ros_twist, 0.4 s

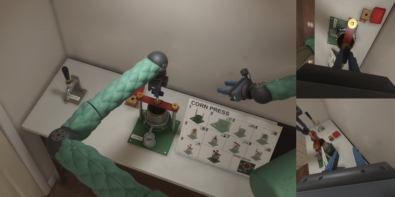R 753 -143 1137, 69 45 -56, 54 -84 -1, 44. L 806 148 1119, -1 -2 -100, 84 -54 0, 17. Base. Camera -145 404 2482, 56 -12 -82, -23 -97 -1

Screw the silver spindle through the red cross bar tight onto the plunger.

right_twist: {linear: {x: 0.000, y: 0.000, z: 0.000}, angular: {x: 0.00, y: 0.00, z: 0.00}}
right_gripper: {position: 0.044}
left_twist: {linear: {x: 0.001, y: 0.000, z: -0.002}, angular: {x: 0.01, y: 0.00, z: 0.44}}
left_gripper: {position: 0.056}
cmd_vel: {linear: {x: 0.000, y: 0.000}, angular: {z: 0.000}}
